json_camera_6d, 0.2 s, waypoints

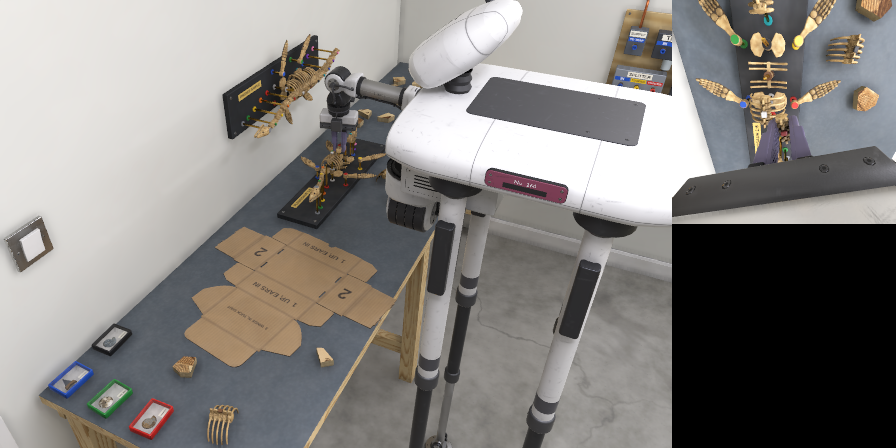R 11 -242 1847, 2 80 60, 98 11 -18, 15. Base. Camera 1062, -1 -80 -60
{"arm": {"position": [0.011, -0.242, 1.847], "rotation": [0.213, -0.591, 0.778, 0.977, 0.114, -0.181], "gripper": 0.015}, "base": [0.000, 0.000, 0.000]}

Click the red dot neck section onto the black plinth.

{"arm": {"position": [-0.024, -0.223, 1.839], "rotation": [0.337, -0.566, 0.752, 0.941, 0.192, -0.277], "gripper": 0.000}, "base": [0.000, 0.000, 0.000]}
